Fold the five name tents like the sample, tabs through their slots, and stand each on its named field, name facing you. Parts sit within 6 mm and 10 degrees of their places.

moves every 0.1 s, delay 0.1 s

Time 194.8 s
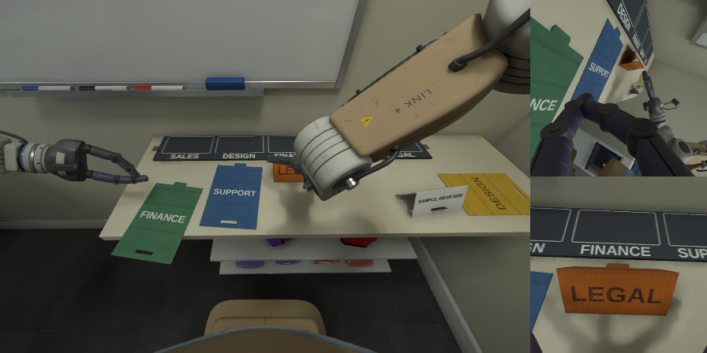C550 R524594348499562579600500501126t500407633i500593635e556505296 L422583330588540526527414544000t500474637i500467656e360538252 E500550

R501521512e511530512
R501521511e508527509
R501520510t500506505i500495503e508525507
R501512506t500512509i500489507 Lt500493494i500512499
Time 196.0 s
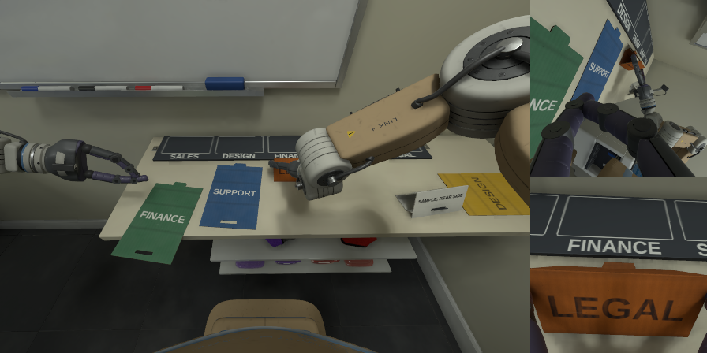C550 R524606354499562579600500501126t500417641i500584640e561521302 L422583330588540526527414544000t500474637i500467656e360538252 E500550

R532477503e542489499
R547480503 Lt500493493
R557488502e567496490 L501498499t500495494i500511500
R561493500e576507483
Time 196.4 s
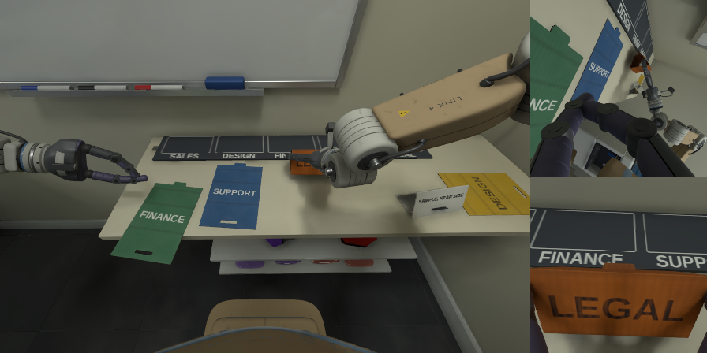C550 R540599356499562579600500501126t500417641i500584640e577517301 L422583330588540526526414544000t500474636i500467656e360538252 E500550

R563496500e580516473
R563497500e577520463 Lt500494495i500512499
R564497500e569519455 Lt500492494i500510499
R562498499e558520452 Li500510499
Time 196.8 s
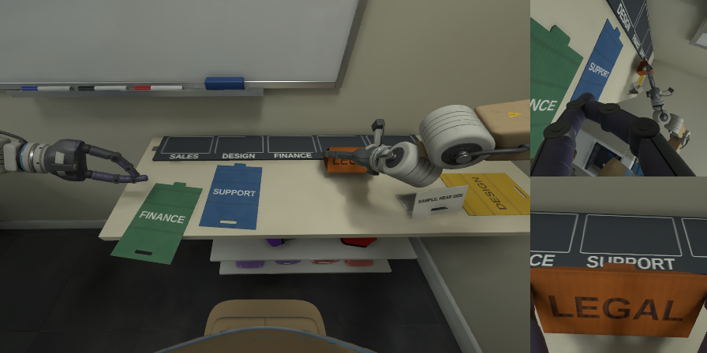C550 R567597356499562578600500501126t500417641i500584640e610522289 L422583330588540526527414544000t500475637i500468656e359538252 E500550

R563498500e548519451 Lt500494495i500512499
R564498500e537514453 Lt500494495i500511499
R562499500e526510457 Lt500492494
R559499505e517507469 Lt500493494
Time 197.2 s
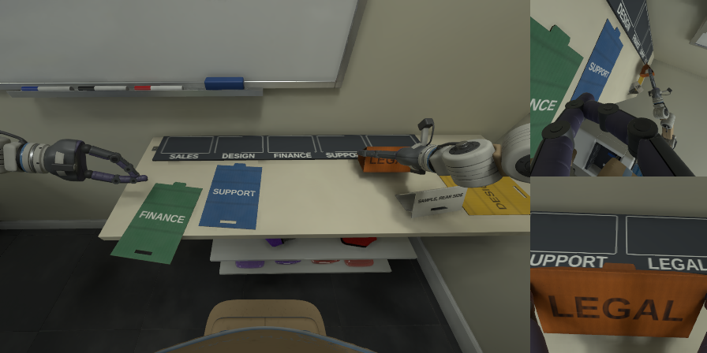C550 R594597357499562578600500501126t500417641i500584640e631529268 L422583330588540526527414544000t500474637i500467656e359538252 E500550

R553499513 Lt500491492
R537500526 Lt500494495
R521500537
R508500544
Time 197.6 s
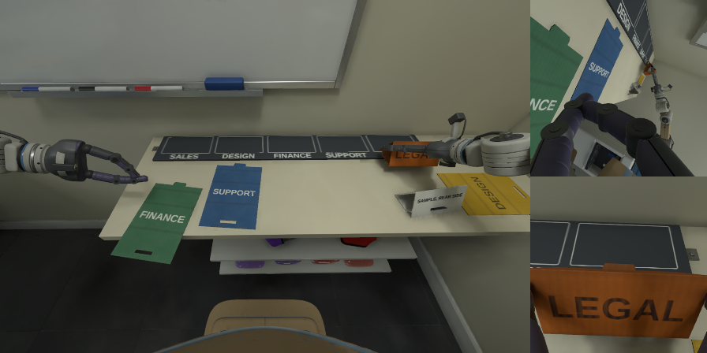C550 R613598366499562579600500501126t500417641i500584640e635531261 L422583330588541526527414544000t500474637i500466656e359538252 E500550

R501500541
R498499524 Lt500494494
hold
Li500511500
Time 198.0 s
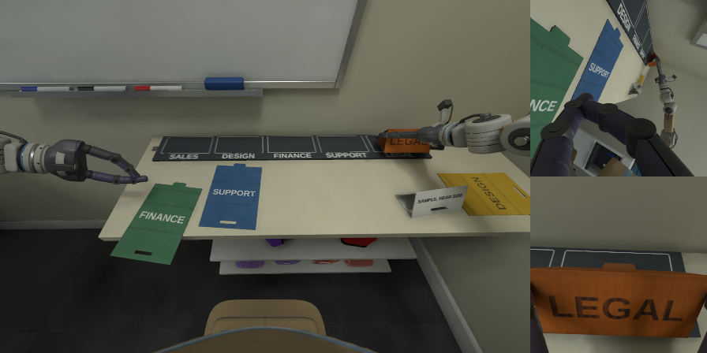C550 R615598379499562578600500501126t500417641i500584640e628531273 L422583330588541526527414544000t500474637i500466656e359538252 E500550

R499498499
R499499501
R499503509 Li500512499
R499507518 Li500513498
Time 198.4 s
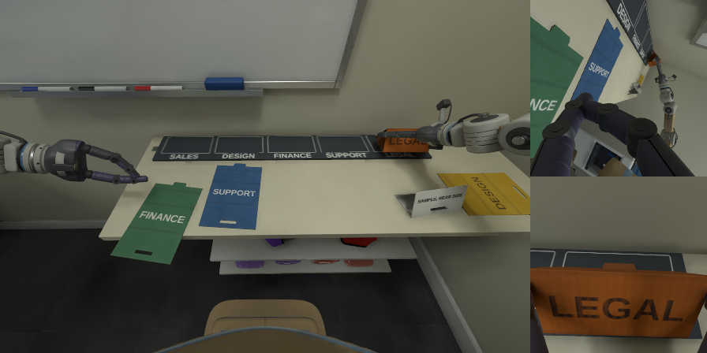C550 R615598380499562579600500501126t500417641i500584640e627531274 L422583330588540526527414544000t500474637i500466657e359538252 E500550

R498509520 Li500511499
R498508517 Lt500494495i500512499
R499507509 Lt500494495i500511499
R500506502
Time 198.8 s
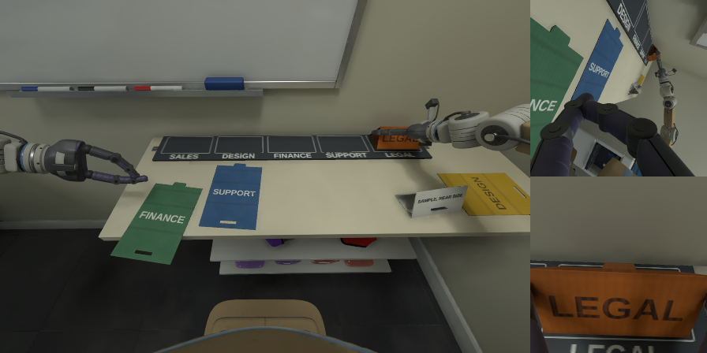C550 R614603388499562578600500501126t500417641i500584640e621534281 L422583330588541526527414544000t500474636i500467656e359538252 E500550

hold
R500500499t500506503i500493504
Rt500502501i500498501 Lt500494494i500511500
Rt500499499i500501499
Rt500497498i500502498
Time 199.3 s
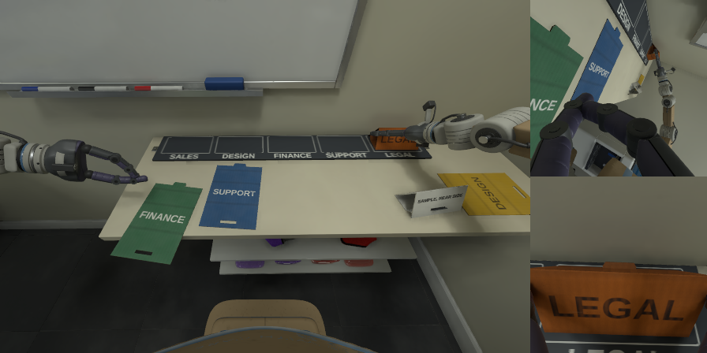C550 R614604389499562579600500501126t500417641i500585639e620536283 L422583330588540526527414544000t500474636i500466656e359538252 E500550

Rt500495496i500504497 Li500514499
Rt500489492i500509494 Li500512499
Rt500492494i500507496 Li500511499
Lt500494495i500513499
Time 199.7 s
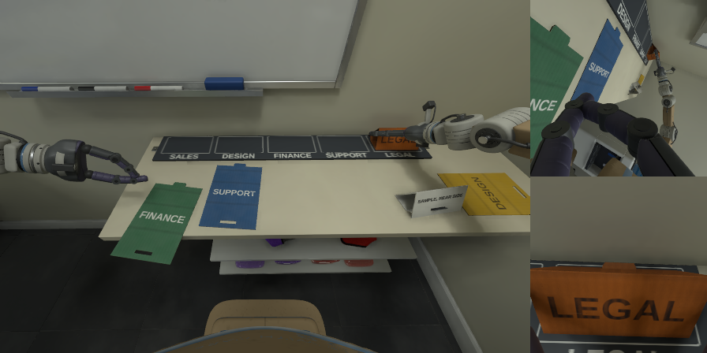C550 R614604389499562579600500501126t500408635i500591635e620536283 L422583330588540526527414544000t500474636i500467656e359538252 E500550

Li500511499
hold
Lt500493494
Lt500495495
Lt500493494
Lt500494495
hold
hold
Lt500493494
Lt500495496
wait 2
Lt500495495 E493503
Li500511500 E471509
E440519
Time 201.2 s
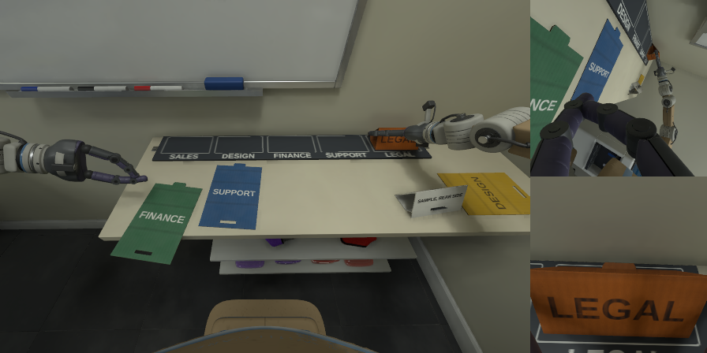C550 R613604389499562579600500502126t500406633i500594634e620536283 L421583329587540527526414544000t500474637i500467656e359538251 E500550

E406529
E380538
Li500513499 E363543
Li500511499 E359544
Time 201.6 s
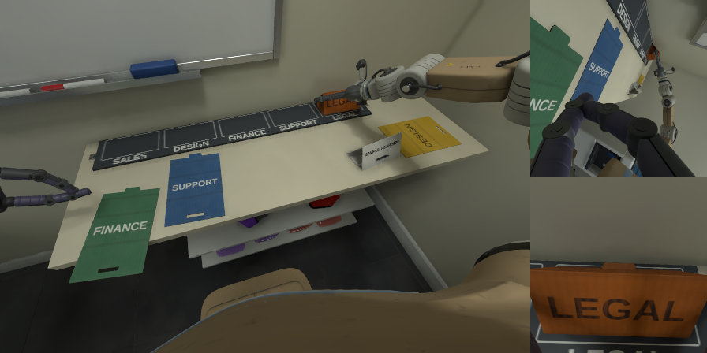C556 R554602420473562574594500534126t500406633i500594634e596534322 L393581300574540554510414550000t500474637i500466656e360536206 E480556

E371540
Li500513498 E394533
Lt500494496i500512499 E428523
Li500511499
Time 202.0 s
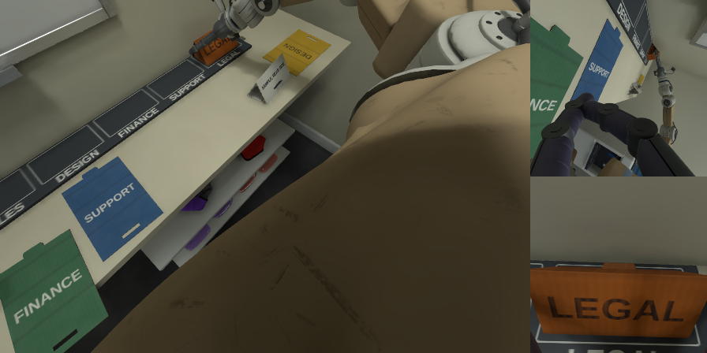C566 R443600424437562547560500580126t500406633i500594634e531531364 L374578235533540585481414548000t500474637i500467656e397533138 E448566

Lt500495495
Lt500493493i500511500
Lt500495495
hold
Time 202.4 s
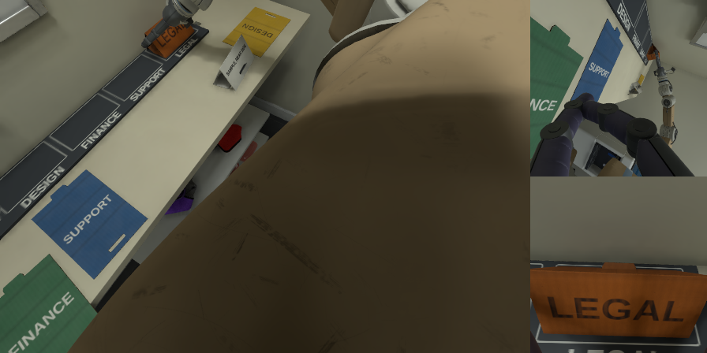C569 R419599416431562538549500587126t500406633i500594634e514531368 L375578220521540589475414545000t500474636i500466656e411533126 E440569

hold
Li500512499
R506495496 Li500513499
R514488491 Li500511499
R522480488 Li500511499
R526475486 Lt500494496
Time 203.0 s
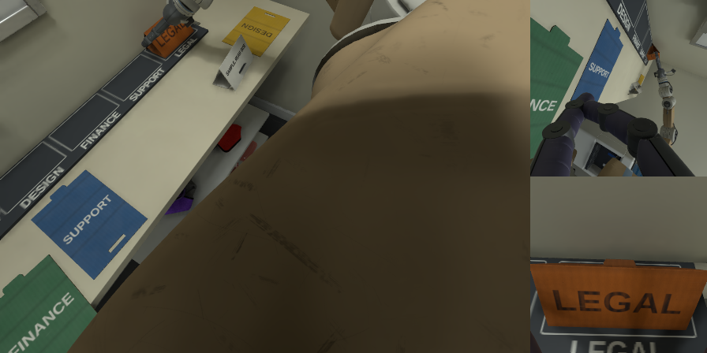C569 R422597414432562539549500587126t500406633i500594634e518529369 L375578220521540589475414545000t500474637i500467656e411533126 E440569

R528471484 Li500513498
R529466484 Li500511499
R527468476499498497500t500512509i500489508 Lt500493494
R524477463497494491500e519484497 Lt500495495
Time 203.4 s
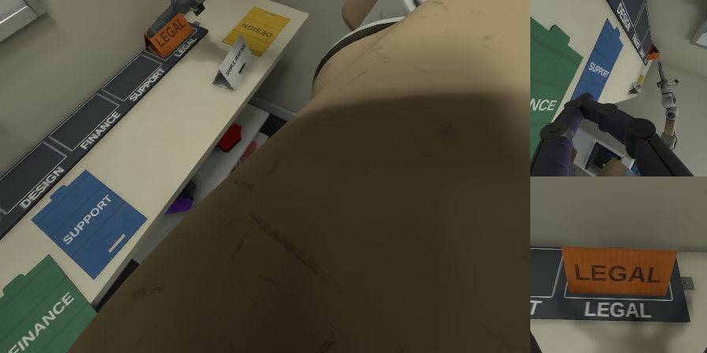C569 R433585407431561539549500587126t500406633i500594634e534523370 L375578220521540589475414545000t500473637i500467656e411533126 E440569

R523483453496491487500t500512508e509482497 Lt500496495i500512500
R522486451496490486500t500504503i500492505e502483497
R523486449496490485500t500503502i500493504e498480496
R524487449496490485500t500498499i500497502 Li500511499
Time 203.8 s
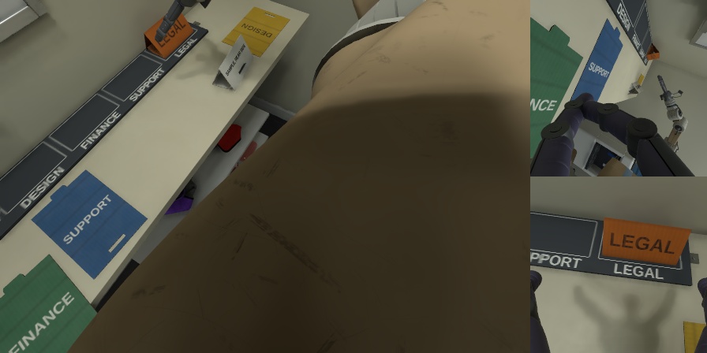C569 R443577389437572529539497592126t500419642i500583642e541517369 L375578220521540589475414545000t500474637i500467656e411533127 E440569

R523486450496491485500t500503501i500492503 Lt500494495i500513499
R522486450496491485500t500502501i500499500 Li500511499
R523486450495490485500t500503501i500494502 Li500513498
R523486450495490485500i500502499 Lt500492494i500511499
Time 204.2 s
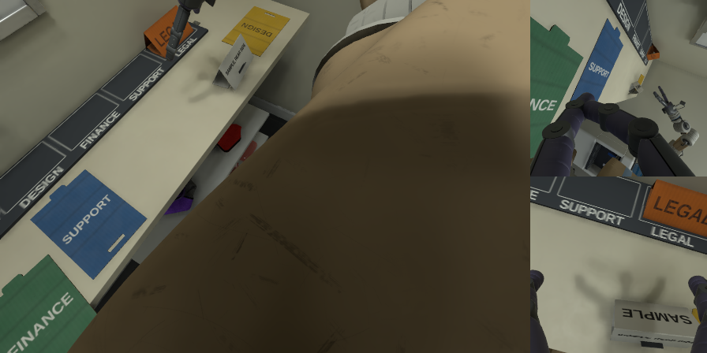C569 R453572367450585517524494597126t500421643i500576645e540508367 L375577220521540589475414545000t500475637i500467656e411533126 E440569

R522486451496491485500e482470489 Lt500493494
R522487450496491485500t500499500e482464484
R523486448495490484500e482466483
R524486449495490484500e481471483
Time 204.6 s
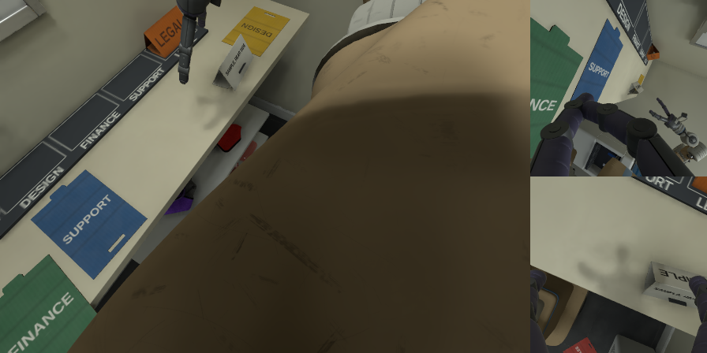C569 R463567346467594507510496599126t500422644i500577644e535496363 L375577220521540589475414545000t500474636i500467656e411533127 E440569

R519490462496493488500e485480487 Lt500494495i500511499
R510495481498497494500
hold
hold
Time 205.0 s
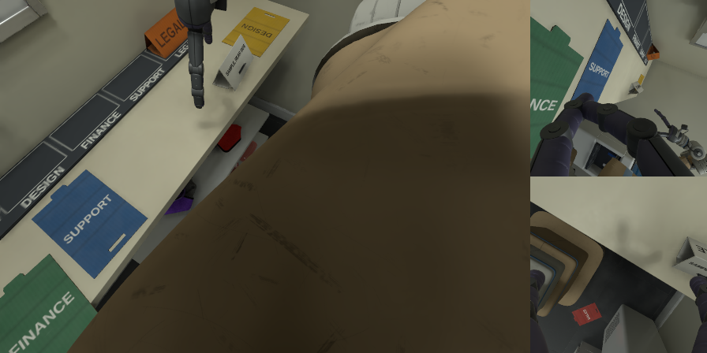C569 R470563330482598501499499600126t500421644i500578644e529488358 L375578220521540589475414545000t500474636i500467656e411533127 E440569

hold
E507497
E529491
Li500511500 E560481
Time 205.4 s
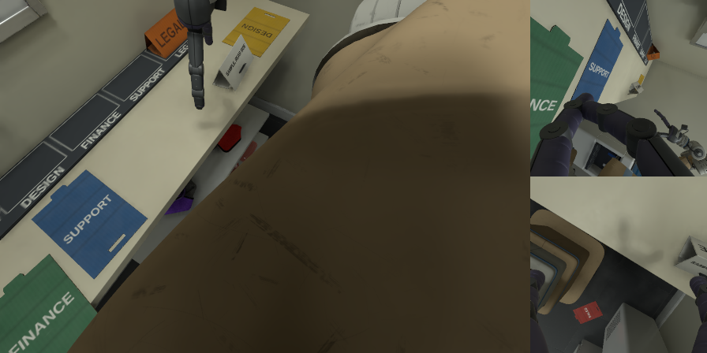C569 R471563330483598500500500600126t500421644i500578644e530488357 L374578220521540589475414545000t500473636i500466656e410533127 E440569

Lt500494494 E593471
E620462
Li500513499 E638457
Lt500494495i500512499 E640456
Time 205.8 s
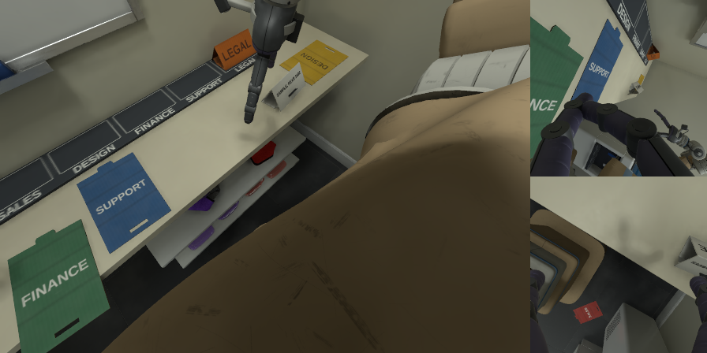C562 R503565332484598506533500594126t500421644i500578644e568489338 L376579260550540577492414551000t500474636i500466656e379534161 E460563

Li500512499 E628460
E604467
Lt500493494 E571478
Lt500495496
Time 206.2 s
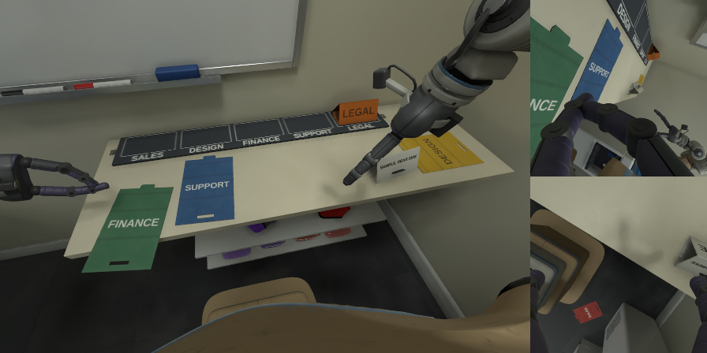C552 R555568310489598514579500562126t500421644i500578644e613492281 L409582319583540538520414547000t500474636i500466656e358537234 E492552

hold
hold
hold
hold
